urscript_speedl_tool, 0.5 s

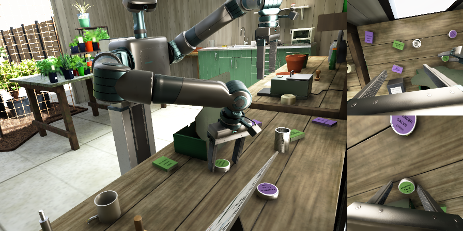R 129 431 678, -10 97 24, -92 0 -38, 84. L 342 180 893, 0 100 0, -61 0 -79, 128. Base. Camera 449, -3 34 94, 100 9 0

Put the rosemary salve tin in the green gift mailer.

speedl(in_tool([0.001, 0.009, -0.006, 0.01, -0.01, 0.02]), a=5) # right
rq_move(166) # right
speedl(in_tool([0.004, -0.002, 0.008, 0.01, 0.01, -0.05]), a=5) # left
rq_move(8) # left
set_base([0.000, 0.000, 0.000])
